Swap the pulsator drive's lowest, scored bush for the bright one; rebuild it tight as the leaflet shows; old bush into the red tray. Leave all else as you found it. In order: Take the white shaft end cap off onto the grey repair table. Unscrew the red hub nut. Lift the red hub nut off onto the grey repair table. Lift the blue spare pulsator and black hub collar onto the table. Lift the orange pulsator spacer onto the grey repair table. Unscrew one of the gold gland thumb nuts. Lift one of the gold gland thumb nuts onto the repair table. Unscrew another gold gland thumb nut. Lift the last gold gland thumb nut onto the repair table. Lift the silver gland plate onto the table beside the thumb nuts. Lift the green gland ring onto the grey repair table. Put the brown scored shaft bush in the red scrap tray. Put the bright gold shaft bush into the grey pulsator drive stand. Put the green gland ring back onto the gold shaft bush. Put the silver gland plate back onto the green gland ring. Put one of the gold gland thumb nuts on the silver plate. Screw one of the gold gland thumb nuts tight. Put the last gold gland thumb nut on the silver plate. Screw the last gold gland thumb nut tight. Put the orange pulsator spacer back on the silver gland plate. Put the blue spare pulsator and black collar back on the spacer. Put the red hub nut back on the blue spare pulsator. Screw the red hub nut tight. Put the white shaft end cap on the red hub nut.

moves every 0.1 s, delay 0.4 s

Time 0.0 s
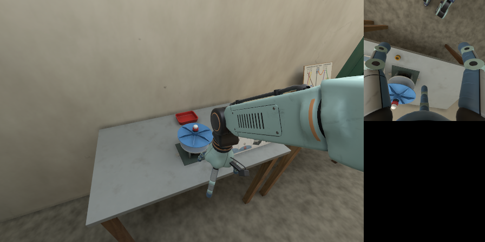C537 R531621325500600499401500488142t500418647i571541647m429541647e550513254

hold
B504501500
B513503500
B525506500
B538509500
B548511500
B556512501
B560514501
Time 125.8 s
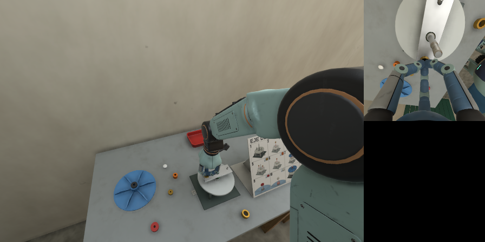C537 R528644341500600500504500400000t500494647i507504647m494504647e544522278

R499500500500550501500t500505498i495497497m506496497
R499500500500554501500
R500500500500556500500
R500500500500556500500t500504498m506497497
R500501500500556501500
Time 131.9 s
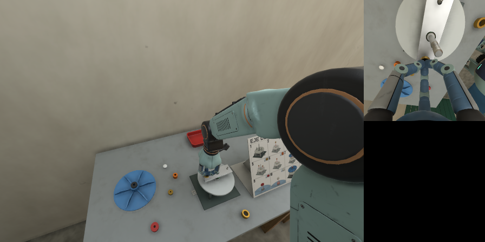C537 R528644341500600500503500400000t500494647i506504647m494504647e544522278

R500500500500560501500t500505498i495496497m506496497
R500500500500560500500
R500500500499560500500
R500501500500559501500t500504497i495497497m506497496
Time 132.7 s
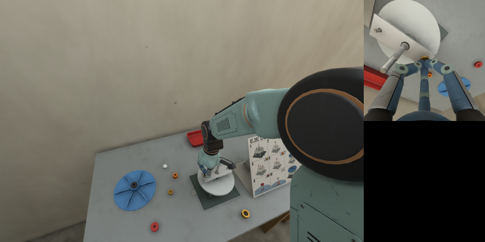C537 R528643341500600500406500467000t500493647i507504647m494504647e544522279

R500500500500559501500t500504498
R500500500500560501500
R500500500500560501500
R500500500500560500500
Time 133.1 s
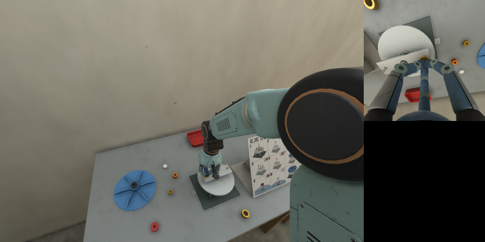C537 R528644341500600500416500554000t500493647i507504647m494504647e544522278

R500500500500561500500
R500500500500560501500
R500500500501559501500m505498497
R500500500501560500500
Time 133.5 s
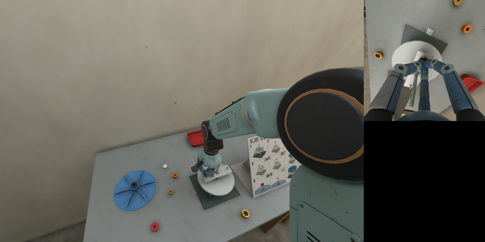C537 R528644341500600500488500599000t500493647i507504647m493504647e544522279

R500500500500560500500
R500500500500560501500
R500500500500560501500
R500500500500559501500
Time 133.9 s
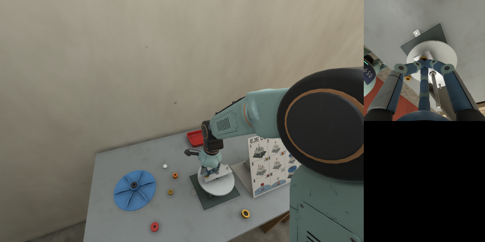C537 R528644341500600500571500571000t500493647i506504647m493504647e544522278

R500501500500559500500
R500501500500560500500
R500501500500552500500
R500504500500510500500
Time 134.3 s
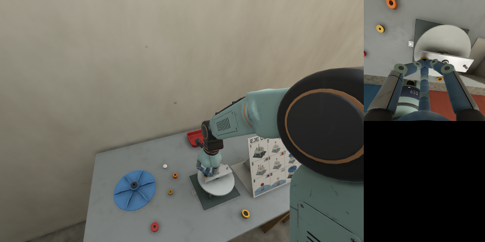C537 R528643341500600500599500488000t500493647i506504647m493504647e544522279

R500508500500465500500
R500507500500445500500t500505498i494496497m507496497
R500507500500440499500t500506497i493495496m509496496
R501507500500439499500
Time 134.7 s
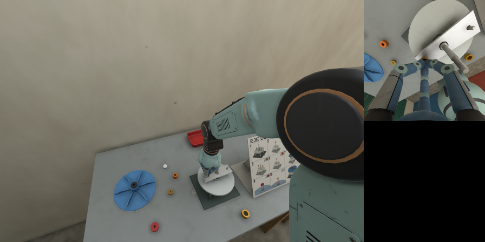C537 R528644341500600500557500418000t500493647i506504647m493504647e544522279

R501507500500439499500m509495496
R501507500500438499500t500507497
R501507501499439499500
R501507501499439499500i492495496
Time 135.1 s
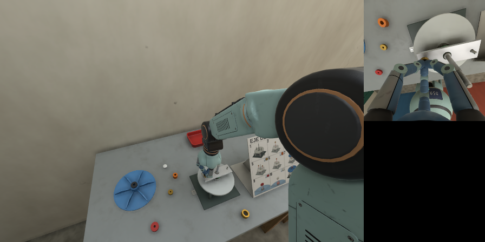C537 R527644341500600500595500470000t500493646i506504646m493504646e543522279

R501508501500439499500
R501508501500440499500
R501508502500439499500
R501508502500438500500
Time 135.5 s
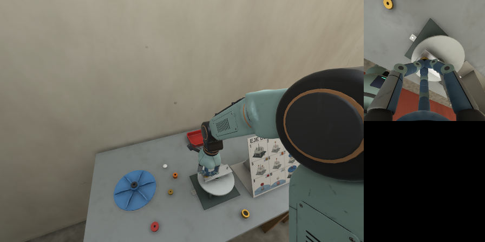C537 R527644341500600500583500556000t500493647i506504646m493503647e543522279

R501508502500439500500
R500508502500439499500
R500508503500438499500
R500508503500438499500
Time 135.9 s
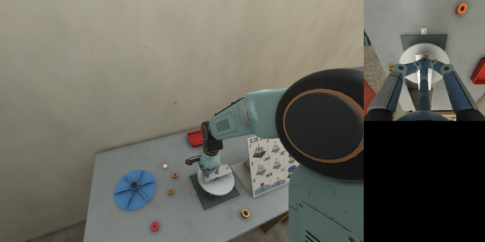C537 R528644341500600500508500600000t500493647i506503647m493503647e543522279

R500508503500439499500
R500508502500439500500
R499508502500439500500
R499508502500440500500
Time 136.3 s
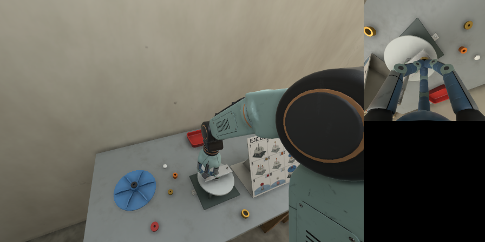C537 R528644341500600500427500568000t500493647i506503647m494503647e543522280

R499508502500438500500
R499508502500438500500
R499508502500438500500
R498508501500439499500
